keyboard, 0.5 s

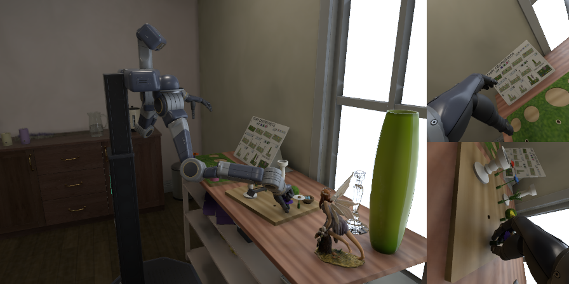R 296 601 1183, 43 90 3, 11 -9 99, 7, tips 15 35 125, 24 58 125, 6 56 126, -10 40 66, -21 39 59. L -75 304 1872, 33 94 9, -91 34 -23, 96, tips 15 12 123, 21 -106 124, 4 -106 125, -13 -107 122, -28 -104 102. Base. Camera 638, 0 25 97, 100 2 0

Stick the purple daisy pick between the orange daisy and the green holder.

R> x7 thumb 2 16 -6 index -2 -6 -3 middle -1 -7 -4 ring 0 0 -3 little 0 0 -3
